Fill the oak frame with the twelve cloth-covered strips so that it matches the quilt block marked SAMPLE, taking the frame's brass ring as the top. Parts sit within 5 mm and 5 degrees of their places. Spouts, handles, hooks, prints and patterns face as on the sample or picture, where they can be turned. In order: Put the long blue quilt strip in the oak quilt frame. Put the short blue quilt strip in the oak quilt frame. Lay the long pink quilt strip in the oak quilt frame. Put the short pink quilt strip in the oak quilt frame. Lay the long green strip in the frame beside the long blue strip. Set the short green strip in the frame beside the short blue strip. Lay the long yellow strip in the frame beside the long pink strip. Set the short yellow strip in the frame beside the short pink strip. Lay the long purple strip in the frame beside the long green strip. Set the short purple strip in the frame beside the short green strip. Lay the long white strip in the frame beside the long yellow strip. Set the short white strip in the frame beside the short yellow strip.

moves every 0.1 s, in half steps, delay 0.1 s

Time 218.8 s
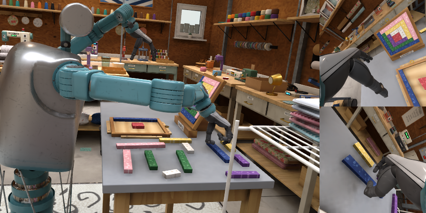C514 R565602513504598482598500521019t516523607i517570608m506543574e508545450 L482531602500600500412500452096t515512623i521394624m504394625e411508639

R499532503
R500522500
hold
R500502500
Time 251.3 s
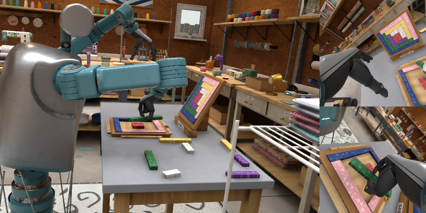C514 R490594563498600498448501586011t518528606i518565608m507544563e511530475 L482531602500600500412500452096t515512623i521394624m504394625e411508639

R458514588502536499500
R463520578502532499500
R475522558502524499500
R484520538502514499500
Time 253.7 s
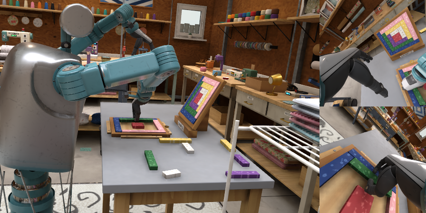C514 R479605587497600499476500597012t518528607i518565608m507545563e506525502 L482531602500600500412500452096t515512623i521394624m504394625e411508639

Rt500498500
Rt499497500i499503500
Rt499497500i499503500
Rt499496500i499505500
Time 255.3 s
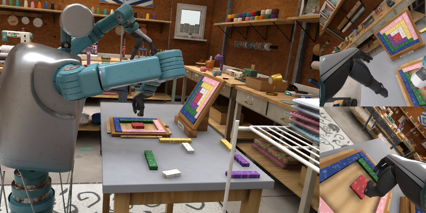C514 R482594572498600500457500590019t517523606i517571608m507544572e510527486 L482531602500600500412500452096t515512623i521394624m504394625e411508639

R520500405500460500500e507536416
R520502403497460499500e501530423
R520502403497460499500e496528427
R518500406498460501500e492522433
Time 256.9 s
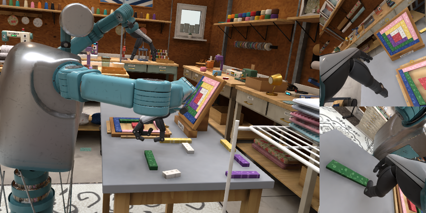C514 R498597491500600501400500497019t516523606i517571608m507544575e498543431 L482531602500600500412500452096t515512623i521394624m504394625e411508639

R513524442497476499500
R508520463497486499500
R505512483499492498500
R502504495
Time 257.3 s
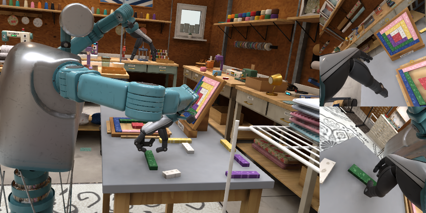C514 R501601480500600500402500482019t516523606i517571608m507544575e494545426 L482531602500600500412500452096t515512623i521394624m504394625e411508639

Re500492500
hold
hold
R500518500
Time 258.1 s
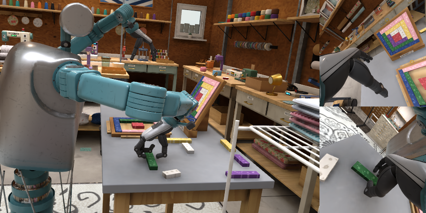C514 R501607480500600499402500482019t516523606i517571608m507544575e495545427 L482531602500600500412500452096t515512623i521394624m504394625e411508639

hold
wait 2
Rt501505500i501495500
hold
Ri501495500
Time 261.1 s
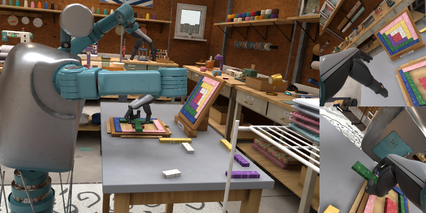C514 R483594536501600497402500481012t517528607i518564608m507545563e513538474 L482531602500600500412500452096t515512623i521394624m504394625e411508639

R451506591e487502599
R451512586500500500500
R452518578
R461520561
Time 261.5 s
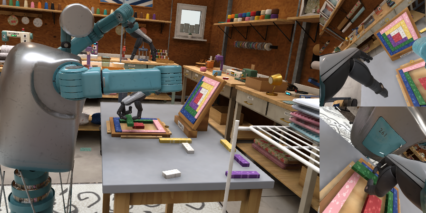C514 R473596555500600496402499480012t517528607i518564608m507545563e510539495 L482531602500600500412500452096t515512623i521394624m504394625e411508639

R475520541
R485514523
hold
hold
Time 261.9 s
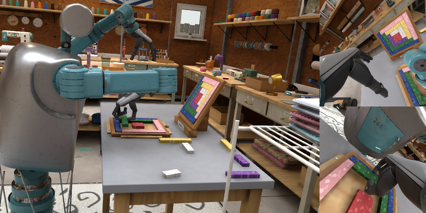C514 R468599563500600497402499480012t517528607i518564608m507545563e507542505 L482531602500600500412500452096t515512623i521394624m504394625e411508639

R500500500
hold
R500504500499498498500
R502510499495496498500e494494513
R502514499495496498500
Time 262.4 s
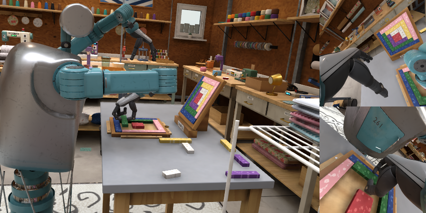C514 R468600563501600497402500480012t517528607i518564608m507545563e507542506 L482531602500600500412500452096t515512623i521394624m504394625e411508639

R500512500
R499512498
R500512500
R498512501
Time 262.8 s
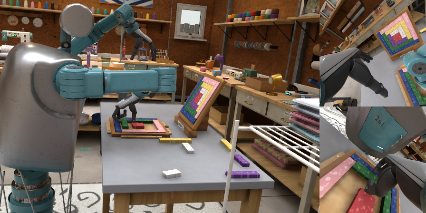C514 R468603563502600495402500478012t517528607i518564608m507545563e506542507 L482531602500600500412500452096t515512623i521394624m504394625e411508639

R496510500
R495506498
hold
hold
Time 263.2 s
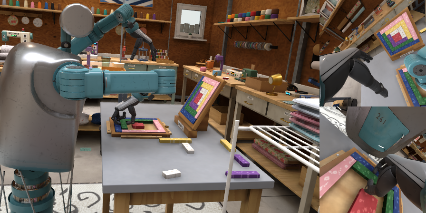C514 R467605563502600495402501478012t517528607i518564608m507545563e506544508 L482531602500600500412500452096t515512623i521394624m504394625e411508639

hold
Rt500502499i501497499
Rt500499500i500499500
Ri500501500
Rt500498500i500502500
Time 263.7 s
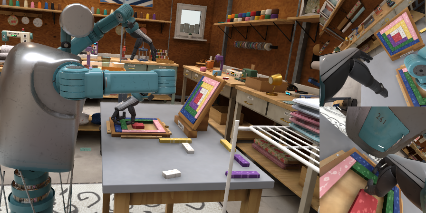C514 R467605563502600495402500478012t517527607i518564608m507545563e506544508 L482531602500600500412500452096t515512623i521394624m504394625e411508639

Rt500497500i500503500
Rt499497500i499504500
Rt499497500i499504500
hold
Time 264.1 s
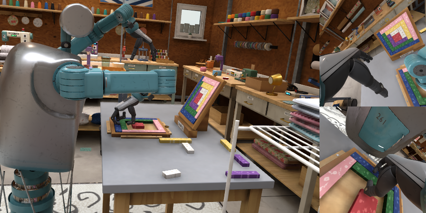C514 R467605563502600495402501478017t517524607i517568608m507545563e506544508 L482531602500600500412500452096t515512623i521394624m504394625e411508639

Rt500499500i500502500
Ri500502500
R500494500
R500484500i500501500
R506472498500504500500m500499504
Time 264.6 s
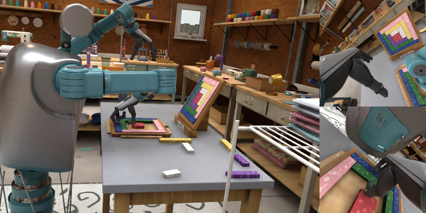C514 R467604563502600495402500478020t517523607i517571608m507545563e506544508 L482531602500600500412500452096t515512623i521394624m504394625e411508639

R512462493500510500500m500498507
R525460487500518500500m500499508
R536466482500528500500m500500506e516476451
R544478480500534500500m500500505e517480442
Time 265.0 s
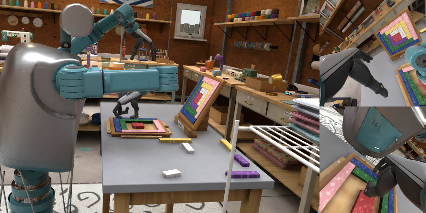C514 R471596561501600495401501488020t517523607i517571608m507543570e508540503 L482531602500600500412500452096t515512623i521394624m504394625e411508639

R545492477500536500500e517490436
R547500476503538501500e515498437
R547500476503538501500
R547500476502536499500
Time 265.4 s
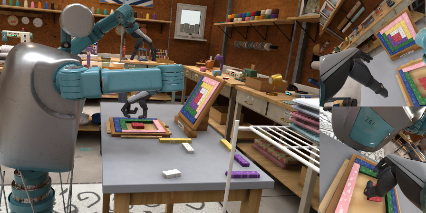C514 R481594556500600496401500515019t517523607i517571608m507543574e511537490 L482531602500600500412500452096t515512623i521394624m504394625e411508639

R547500476500536500500
R547500476500536500500
R547500476502536499500
R546500474502538499500e497492441
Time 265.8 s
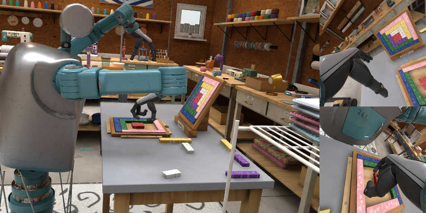C514 R490594551499600496409500541019t517523607i517571608m507543574e513538477 L482531602500600500412500452096t515512623i521394624m504394625e411508639

R546500474502538499500
R547500476499536498500
R547500476499536498500
R545500477502536499500
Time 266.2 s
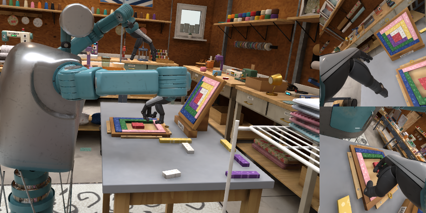C514 R500594546499600497424501565019t517523607i517571608m507543574e512537465 L482531602500600500412500452096t515512623i521394624m504394625e411508639

R545500477502536499500
R547500476501538497500
R547500476501538497500e488490462
R545506477500536500500
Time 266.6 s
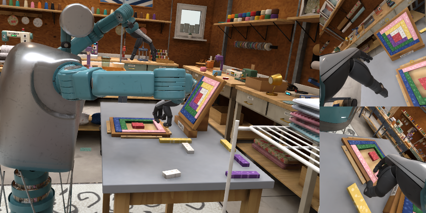C514 R510594540499600499445500583019t517523607i517571608m507543574e510537456 L482531602500600500412500452096t515512623i521394624m504394625e411508639

R545516477500536500500
R545524477501536497500
R539524479501532497500
R530522483499524498500
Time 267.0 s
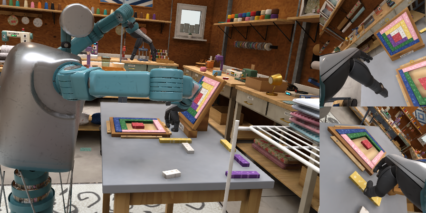C514 R520598536499600500469500595019t517523607i517571608m507543574e507537448 L482531602500600500412500452096t515512623i521394624m504394625e411508639

R521520488500518500500
R512516493500510500500
R506508498
hold
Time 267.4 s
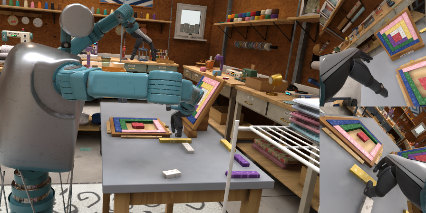C514 R524602533499600500479500598019t517523607i517571608m507543574e506539446 L482531602500600500412500452096t515512623i521394624m504394625e411508639

hold
hold
R500514500
R500528500499502498500
R500530500
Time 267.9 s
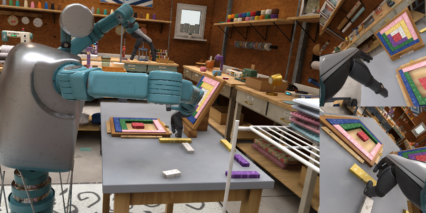C514 R524603533500600500479500598019t517523607i517571608m507543574e506539446 L482531602500600500412500452096t515512623i521394624m504394625e411508639

R498522501500500500500
hold
R500504500
hold
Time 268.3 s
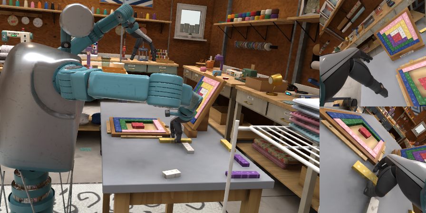C514 R524607533500600500480500598019t517523607i517571608m507543574e507541446 L482531602500600500412500452096t515512623i521394624m504394625e411508639

hold
Rt500503500i500497500
Rt501505500i501495500
Ri501495500
Ri500495500
Ri500495500
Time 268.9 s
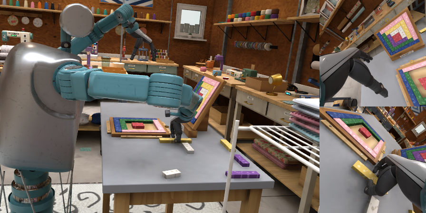C514 R524607533500600500480500598014t517526607i518567608m507543574e507541446 L482531602500600500412500452096t515512623i521394624m504394625e411508639

Rt500499500i500499500
Rt499499499i500498499
Rt500502498i501498498m500500498
Rm500500497
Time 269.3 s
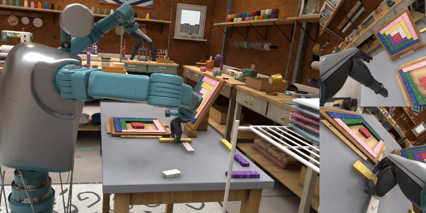C514 R524607534500600500480500598013t517526607i518565608m507543574e507541446 L482531602500600500412500452096t515512623i521394624m504394625e411508639

Rt500504499i500496499m500500497
R500498500i500495499m500500497
R500488500t500504499m500500497e500488500
R500478500t500505498i501493498m500500497
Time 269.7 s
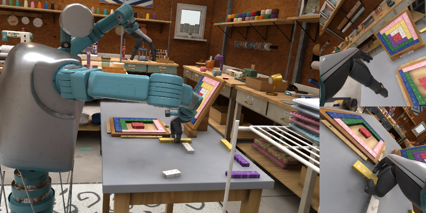C514 R524607533500600500480500598011t517527607i518564608m507543570e507541446 L482531602500600500412500452096t515512623i521394624m504394625e411508639

R493466505t500506497i501493497m500500497
R485458510
R465460521m500500497
R446466533
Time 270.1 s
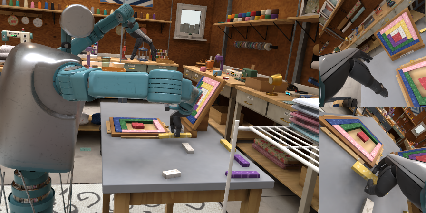C514 R522601534500600500480500598011t517528607i517564608m507543567e506538446 L482531602500600500412500452096t515512623i521394624m504394625e411508639

R432474542499500503500e505470524
R424478547m500501498e507466536
R420490549501500502500e508472540
R420506549501500504500e510480545
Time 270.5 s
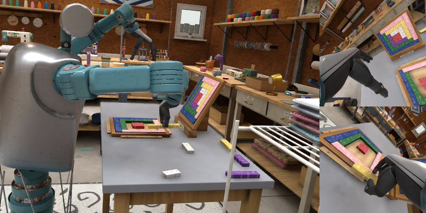C514 R509594543499600499480501598011t517528607i517564608m507543564e507532451 L482530602500600500412500452096t515512623i521394624m504394625e411508639

R427514544
R435520539
R451520529501500502500
R468518518
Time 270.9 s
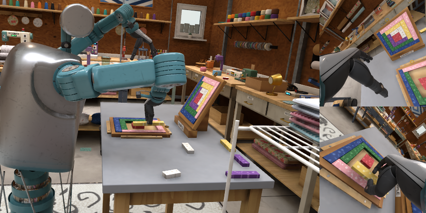C514 R493597552498600499480500598012t517528607i517564608m507544563e509528461 L482531602500600500412500452096t515512623i521394624m504394625e411508639

R486510509
R496504501
hold
hold
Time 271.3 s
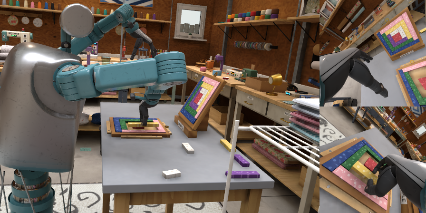C514 R489599555497600499480500598012t517528607i517564608m507544563e510528465 L482531602500600500412500452096t515512623i521394624m504394625e411508639

R503506501501498504500
R503512501500496506500
R502514499
R502512499
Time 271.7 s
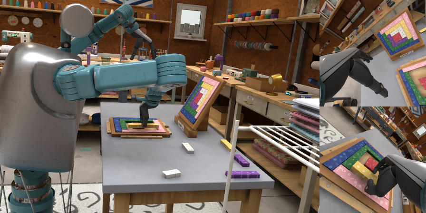C514 R489601555495600500479499598012t517528607i517564608m507544563e510530465 L482531602500600500412500452096t515512623i521394624m504394625e411508639

R500512500
R500512500
R501510497e500498500
R502508495e499498498
